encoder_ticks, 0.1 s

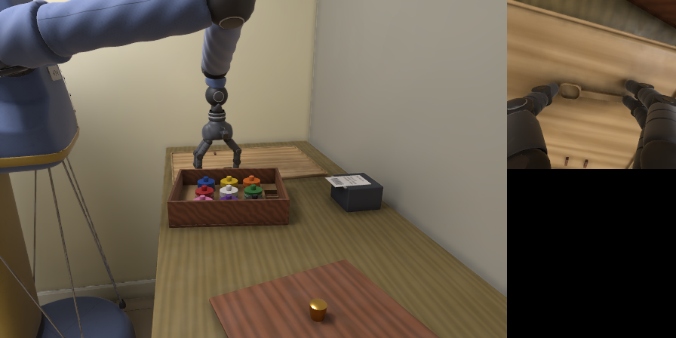R joints 103 24 -116 116 -66 2 -5, 642 -45 28, -1 0 -100, -100 -9 1, 115, tips 0 -69 177, 15 68 178, -15 69 178. Torso joints 670. Base. Camera 386 -1275 475, 29 90 -34, 95 -30 1
3224,2318,723,3365,1296,2074,1986,115,0,-69,177,15,68,178,-15,69,178,670,0,0,2048

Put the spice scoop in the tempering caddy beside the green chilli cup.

3220,2317,721,3365,1298,2068,1986,113,0,-70,177,15,65,178,-15,64,178,670,0,0,2048
